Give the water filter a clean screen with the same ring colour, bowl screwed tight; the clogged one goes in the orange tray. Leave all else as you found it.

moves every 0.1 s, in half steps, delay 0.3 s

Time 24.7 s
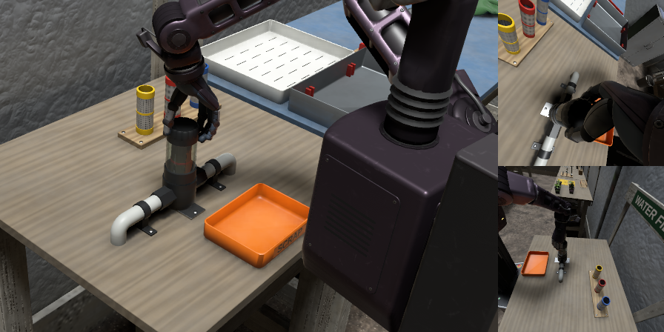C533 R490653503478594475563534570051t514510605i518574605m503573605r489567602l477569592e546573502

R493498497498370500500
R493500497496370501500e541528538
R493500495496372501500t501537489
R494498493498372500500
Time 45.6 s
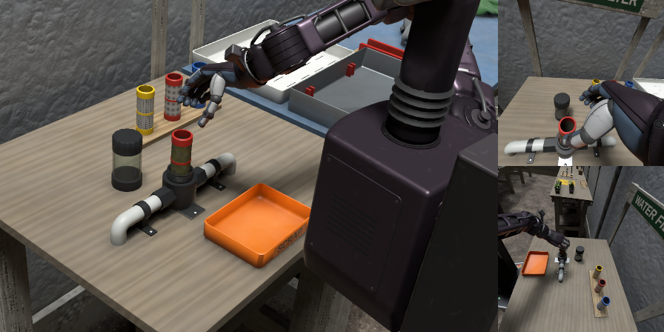C533 R495643506450584476456500590066t513500604i518579605m503579605r489579602l477580590e585588522

hold
R495510497t500507500i500494500m500495500r500494500l500491502
R492524493
R488542492t500507500i500494500m500495500e475522508
R484554491t500505500i500494500m500495500r500495500e469528509
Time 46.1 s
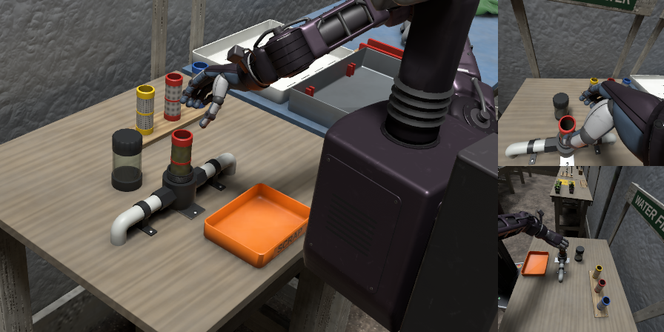C533 R495644506450583476457500590064t513501604i518578605m503578605r489578602l477578590e585588522

R481556490t500501500i500499500m500498500
R484552491t500510500i499495500m500498500
R488538492t500501500i500498500m500497500
R494524493t500508500i500495500m500498500
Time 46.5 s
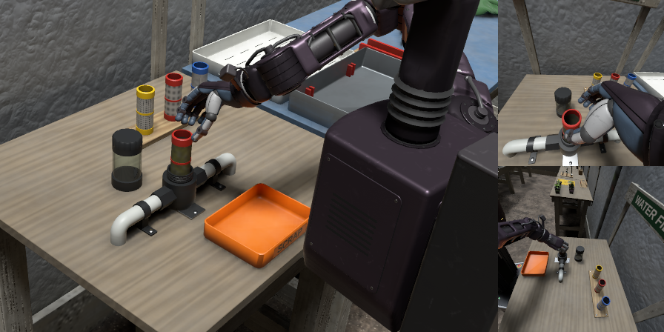C533 R492654504450583476457500590050t513508604i518571605m503572605r489571602l477571592e579594524

R497510497t500497500i500500501m500498500
Ri500501500
hold
hold
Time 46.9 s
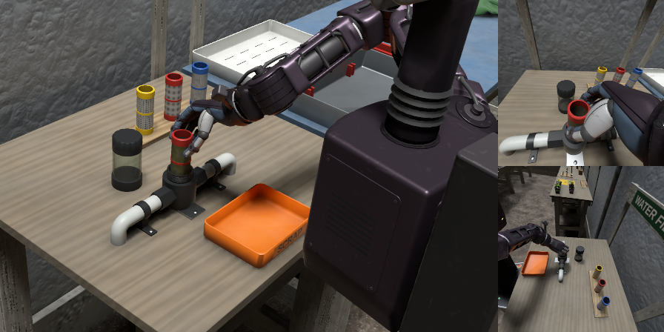C533 R491660503450583476457500590042t513514604i518567605m503570605r489570602l477571592e576598524

Rt500506500i500494500m500494500r500494500l500494500
Rt500512500i500488500m500488500r500488500l500488500
Rt500512500i500488500m500488500r500488500l500488500
Rt500502500i500497500m500498500r500494500l500495500
Rt501514497i500495499m500499499
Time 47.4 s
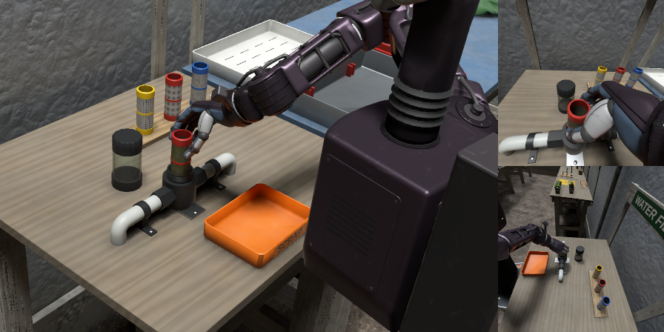C533 R491660503450583476457500590041t513512604i518566605m503567605r489567602l477568592e576598524

Rt503529490i499488496m500495497
Rt504538484i499482494m500491497
R500494498t503532487i499483495
R500488498t501524492r500497500l500497500
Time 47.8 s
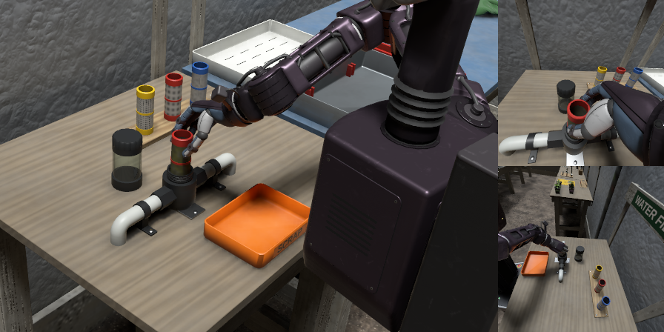C533 R491660503450583476457500590032t513517604i518561606m503562605r489558602l477560592e576598524

R500476498m501489497
R500462498t502527490i500480495m501488497e509470494
R503450495500496500500t504531487i500479494m501487496e517462492
R507448494500490500500t505535484i500477493m501486495e527462492
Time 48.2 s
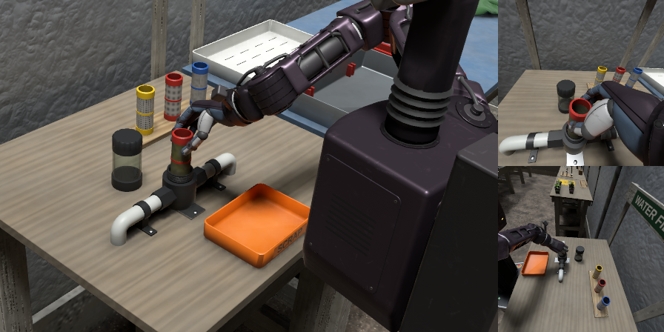C533 R491659503450583476457500590029t512520604i517562605m503563605r489557602l477559592e576597524

R517452492502478500500t506535484e543468492
R526470488502464498500e552480493
R533488484501454496500e560488495
R539502481503448495500t505531487i497480494m500487496e561498497
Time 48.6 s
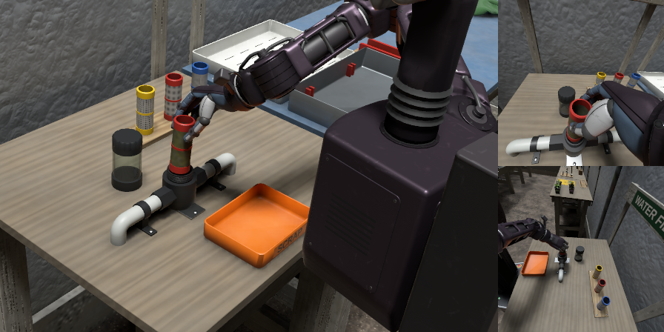C533 R491650503451583474453500588029t512521604i519561605m503563606r489556602l477557592e582590523

R550512475503446497500t505533486i497479493e561512497
R561518470502446498500t504529488i498481494e569520497
R576524463502446498500t503526491i499482495m501489497e577532495
R585530459502446500500t503529488i500480494m501488496e582544492
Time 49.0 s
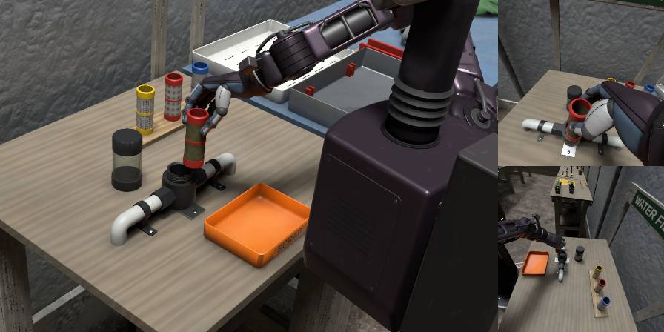C533 R499648500464585462427500569029t513521604i518561605m503563606r489556602l477557592e594590522

R588532456502446500500t504533486i499478493m501487496e584558490
R583530457502450500500t504535484i500477492m501486495e573564486
R564524465502460500500e552550486
R542518476502472498500t504534485
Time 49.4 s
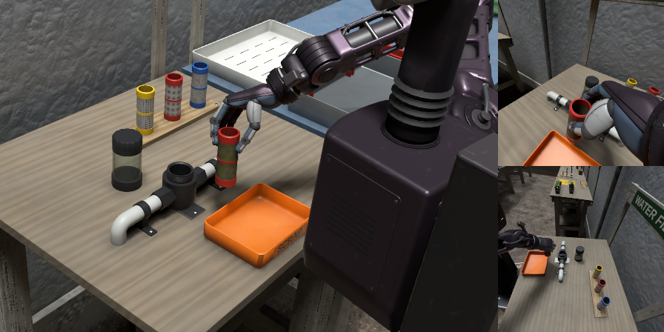C533 R515653493481586452407500538029t513520604i518561605m503562605r489556602l477557592e610598521

R520508487502484498500i498478493
R507504494t503528490i498482495m500488497
Rt502524492i498484496m500489497
hold
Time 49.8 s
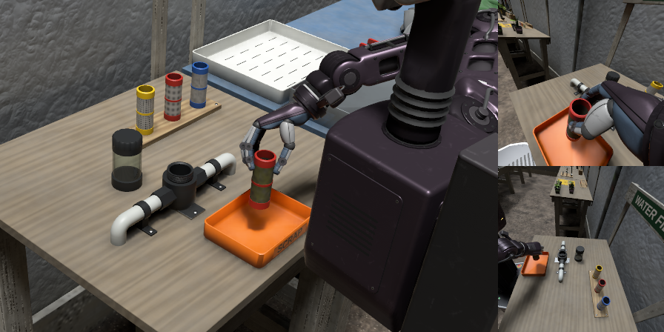C533 R528658487493586450401500514029t513520604i519561605m504562605r489556602l477557592e617605519

Rt503525492
hold
hold
R498500498
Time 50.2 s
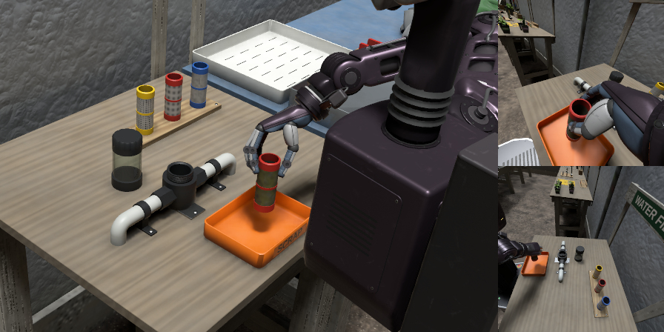C533 R528658487494586450401500512029t513520604i518561605m504562606r489556602l477557592e618605519

hold
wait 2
R500510498
R500524498
R502540498502500502500e500526502
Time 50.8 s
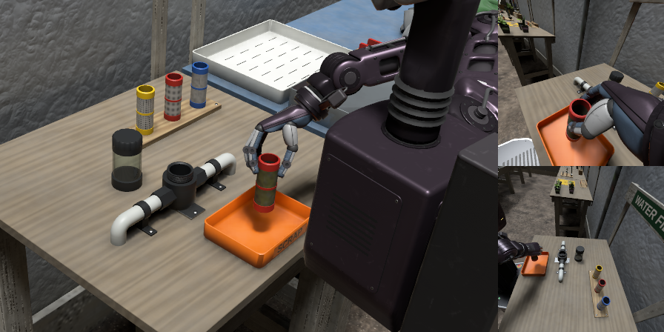C533 R528658487494586450401500512029t513520604i518561605m504562606r489556602l477557592e617605519

R502550498
R502548498
R500540498500500502500
R499526496e504520501
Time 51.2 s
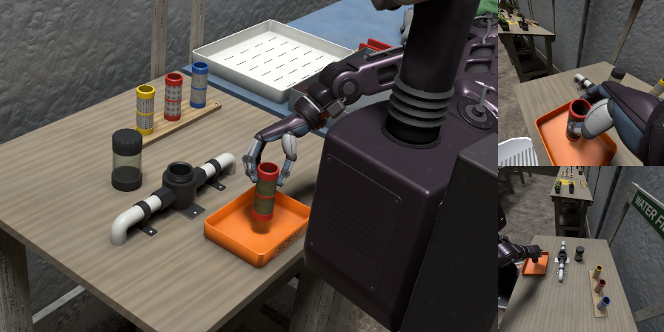C533 R528665487493587451401499513029t513520604i518561605m504562606r489556602l477557592e617609520

R500514498e504516499
R500506498e504510499
hold
hold
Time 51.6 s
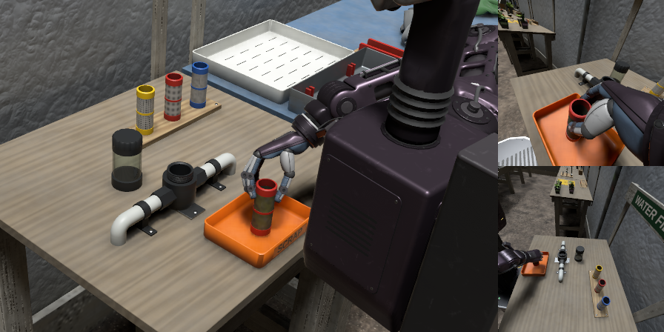C533 R528671487492587450401499512029t513520604i518561605m504562606r489556602l477557592e616613520

Rt502525491
hold
Rt501513497i499492498m500495498
R500498498t500500501i500499500m500499500
Rt500498500i500502500m500502500r500502500l500502500
R498498498t500496500i500504500m500504500r500505500l500505500
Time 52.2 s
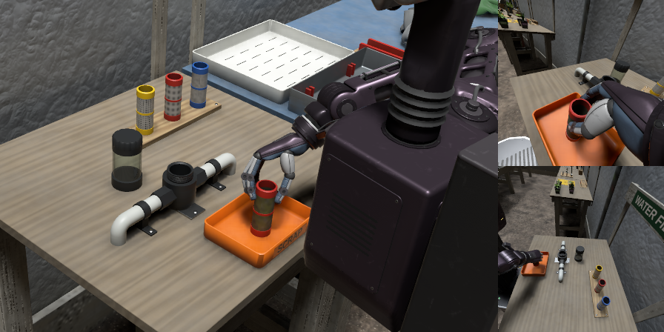C533 R528671487492587451401498513030t514520604i518561605m504562606r489556602l477557592e616613520

R498498498t500489499i500511500m500511500r500511500l500515500
R500496498t500482499i500517499m500517499r500516501l499517499
R500490498t499486500i500511500m500511500l501513499
R498478500500502500500t499493500m500505500r500511500l501506499
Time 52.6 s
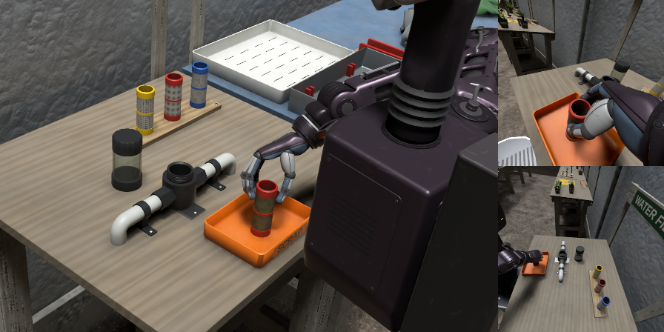C533 R528671487492587451401498513039t513515605i518566606m504567606r489561602l476563592e616613520

R494458510500508500500m500499500r500506499
R489438523500518500500l500502500
R477434546498530502500
R467444573498542502500
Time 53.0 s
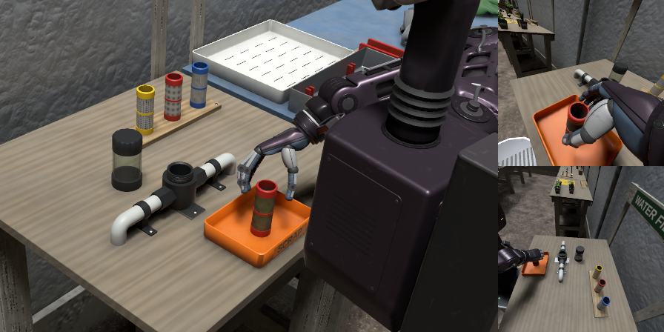C533 R528667488491587451401498515063t512501604i518577606m503577606r489575603l477576591e618612519

R456460598497552503500
R451474609497558503500e481484508
R450482614499560504500
R448486614499560504500
